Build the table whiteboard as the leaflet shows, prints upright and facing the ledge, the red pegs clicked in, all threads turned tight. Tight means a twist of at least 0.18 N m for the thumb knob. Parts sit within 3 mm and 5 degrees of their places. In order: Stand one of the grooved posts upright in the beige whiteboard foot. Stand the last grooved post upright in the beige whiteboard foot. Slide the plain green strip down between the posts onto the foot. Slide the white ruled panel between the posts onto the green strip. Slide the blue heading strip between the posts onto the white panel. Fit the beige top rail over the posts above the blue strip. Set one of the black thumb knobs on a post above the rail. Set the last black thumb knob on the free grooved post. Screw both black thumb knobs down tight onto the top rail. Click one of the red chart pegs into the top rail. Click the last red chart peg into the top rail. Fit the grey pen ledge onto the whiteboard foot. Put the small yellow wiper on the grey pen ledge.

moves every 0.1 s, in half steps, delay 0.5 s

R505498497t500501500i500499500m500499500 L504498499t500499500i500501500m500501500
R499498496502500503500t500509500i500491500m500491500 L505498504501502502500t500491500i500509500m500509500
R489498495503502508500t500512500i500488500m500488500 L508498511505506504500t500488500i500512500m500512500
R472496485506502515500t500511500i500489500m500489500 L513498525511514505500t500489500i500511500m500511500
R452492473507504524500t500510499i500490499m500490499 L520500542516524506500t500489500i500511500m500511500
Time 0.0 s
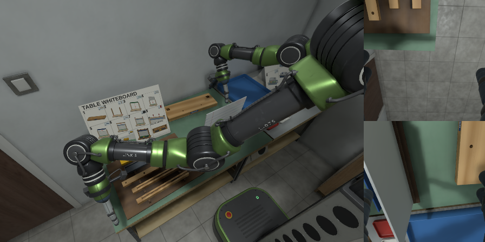C547 R554665458500600500454500589126t500425646i512574647m488574647e611584422 L438666307500600500546500411126t500575645i512426647m488426647e517608322

R435488453504508529500t500511500i500489500m500489500 L525502556521530505500t500489500i500511500m500511500
R423480439500510532500t500511500i500489500m500489500 L527502566523536505500t500489500i500511500m500511500
R421480426495514531500t500512500i500488500m500488500 L525500570525538504500t500489500i500511500m500511500
R421482416490516531500t500511500i500489500m500489500 L523500574524540503500t500489500i500511500m500511500
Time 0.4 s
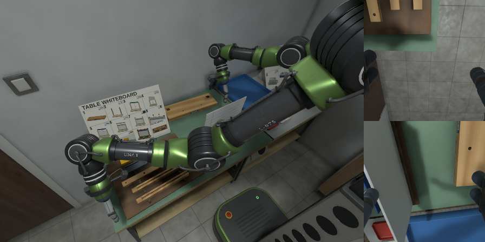C547 R552666458498600501455498589111t500435646i512563647m488563647e611585421 L439666309499600501544502410112t500565646i512436647m488436647e518609322

R428490409485518530500t500511500i500489500m500489500 L517496576523540498500t500489500i500511500m500511500
R438496402485520530500t500511500i500488500m500488500 L514494578522540497500t500489500i500511500m500511500
R448502395485520530500t500512500i500488500m500488500 L513492577524540495500t500489500i500512500m500512500
R458506388484520533500t500512500i500488500m500488500 L511490578524540495500t500488500i500512500m500512500
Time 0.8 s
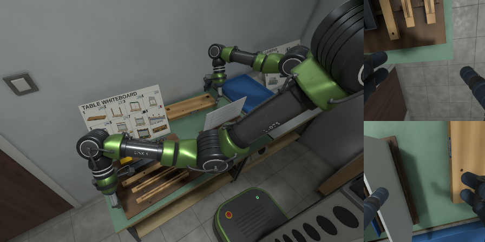C547 R541664451482598503460490591086t500448646i512551647m488551647e613592416 L442666318497599513528513405087t500553646i512449647m488449647e524613324

R466506387483518532500t500512500i500488500m500488500 L514484576524540495500t500495499i500504499m500504499
R473502389482518530500t500506499i500495499m500495499 L516478574525538497500t500482495i500514497m500514497
R481500403483516524500t500519494i500485496m500485496 L523470574524538500500t500495499i500504499m500504499
R487498426487514519500t500506498i500495499m500495499 L529466575526538502500t500483495i500513497m500513497
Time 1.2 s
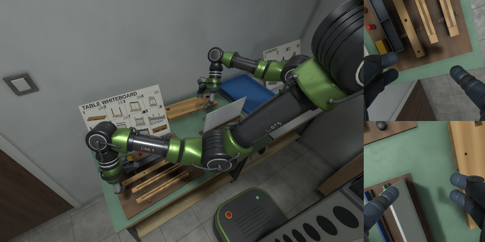C547 R528662435466594499471491595059t500461646i512537647m488537647e615598409 L445666331503596526506526404061t500540646i512461647m488461647e528615326

R494498453491508511500t500516495i500487497m500487497 L539462576525540504500t500505502i500498501m500498501
R498498477495504506500t500493503i500504502m500504502 L547460577525540504500
L555458581523540505500
L562458584522540504500
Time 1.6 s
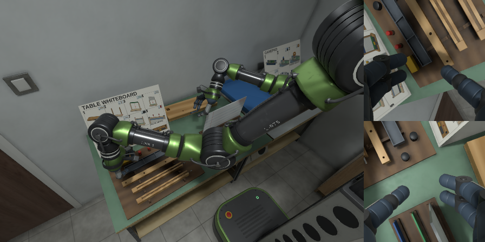C547 R521663417451587495483496598036t500473645i512526646m488526646e623609399 L447664345512592537485539409034t500525644i512474645m488474645e528615328

Rt500496501 L564462584521540502500
L566464583520538501500
L560470571517534500500
L547476553513526501500
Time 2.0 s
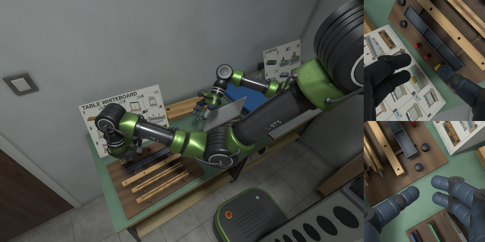C547 R520663409445583494488500599019t500482643i512518645m488518645e627613394 L453657358520586546464550421034t500526645i512475646m488475646e531616330

L530484532509516499500
L516490516504508499500
hold
hold
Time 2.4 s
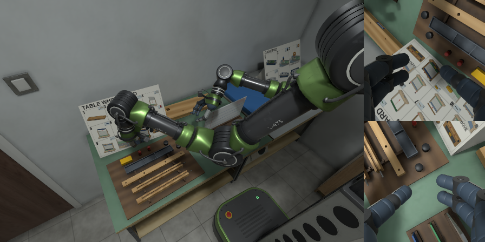C547 R520663409445583493488500599030t500476645i512523647m488523647e627613394 L463651372530581550447558438037t500528645i512473646m488473646e536619332

hold
hold
hold
R504496499 L504496499
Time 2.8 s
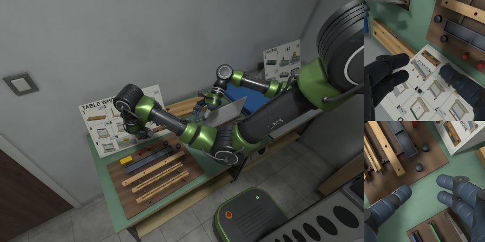C547 R520663409445583493488500599031t500476645i512523647m488523647e627613394 L468649378535579551442561446037t500528645i512473646m488473646e538619334

R506496498 L506496498
hold
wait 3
B501501504
B503502516
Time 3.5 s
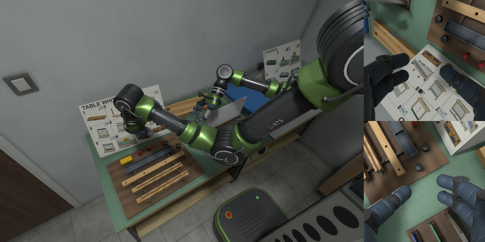C547 R520663409445583493488500599031t500476645i512523647m488523647e627613394 L468649378535579551442561446037t500528645i512473646m488473646e538619334

B506504532
B509505548
B511507559
B512509567
B513510572
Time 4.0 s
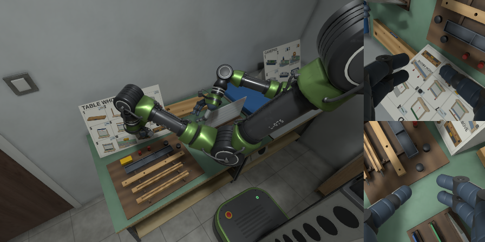C547 R519663408445583493488500599031t500476645i512523647m488523647e627613393 L468648377535579551442561445037t500528645i512473646m488473646e538619333

B513509573
B512508569
B510508561
B509506550
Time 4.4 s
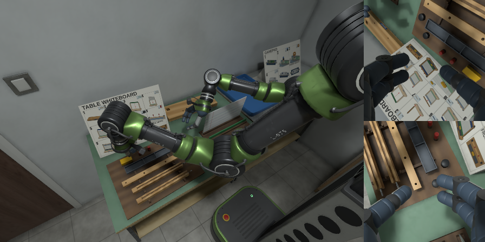C547 R505663393446583485473500596031t500476645i512523647m488523647e616613394 L459649354527579555451561438037t500528645i512473646m488473646e535619323

B507504536
B504502520
hold
hold
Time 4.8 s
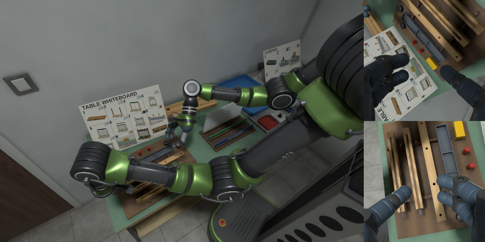C547 R488663368451583474454500589031t500476645i512523647m488523647e597613392 L451649321515579560465561429037t500528645i512473646m488473646e532619306

hold
hold
hold
hold
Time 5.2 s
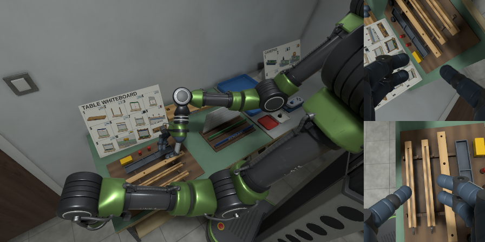C547 R483663356453583470446500584031t500476645i512523647m488523647e587613389 L450649305509579561471561426037t500528645i512473646m488473646e532619296

R502502500 L502502500
R504514501e498514500 L504512501e498514500
R504530501e498530500 L504528501e498532500
R504548501e498546500 L504548501e498548500
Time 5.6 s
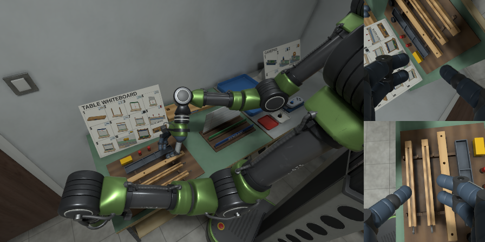C547 R484662357453583470446500584031t500476645i512523647m488523647e587613389 L451648306509579561471561426037t500528645i512473646m488473646e532619296

R502562502e496552501 L502562502e500554500
R502564500e496552501 L502564500e500556500
R502558500e498552500 L502558500e500554500
R504552499e498552500 L504554499e498554500
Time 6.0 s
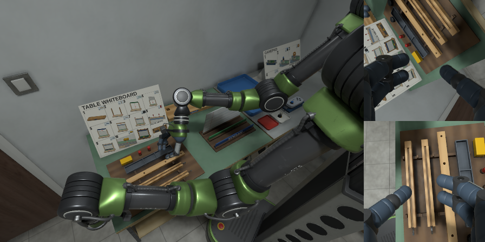C547 R483664356453583470446500584031t500476645i512523647m488523647e587613389 L450650306509579561471561426037t500528645i512473646m488473646e532620296

R504550501e498552500 L504552501e498552500
R504550501e498552500 L504550501e498552500
R502550502e496550501 L502548502e496552501
R502546500e496552501 L502544500e496552499
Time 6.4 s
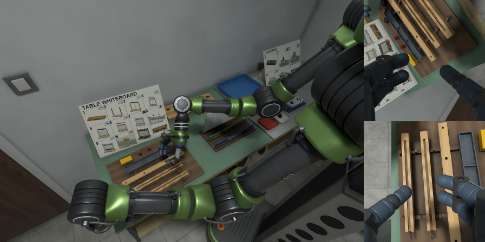C547 R483674357453583470446500584031t500476645i512523647m488523647e587622389 L450660306510579561471561426037t500528645i512473646m488473646e533628296

R502536500e498550500 L502534500e494548499
hold
hold
hold
